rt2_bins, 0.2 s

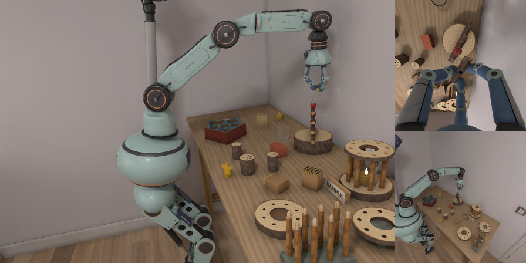R 617 -110 278, 0 1 -100, 92 -39 0, 22, tips 0 -15 147, 19 11 147, -17 11 146. Base. Camera 93 -1233 584, 1 94 -35, 99 -6 -12

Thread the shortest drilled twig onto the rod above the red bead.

0 128 128 125 128 128 128 241 128 128 128 128 128 128 128 128 128 128 128 128
